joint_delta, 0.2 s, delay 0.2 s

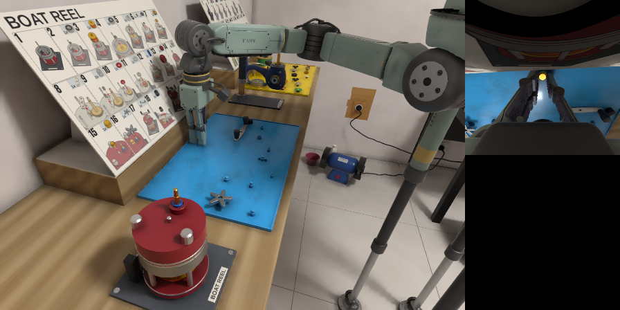R joints 66 89 -84 103 -89 96 -125, 710 -128 25, 0 0 -100, -31 -95 0, 15. Torso joints 618. Camera 586 512 387, 5 -84 -55, -100 -6 1

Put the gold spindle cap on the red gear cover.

R490529532497535524525485
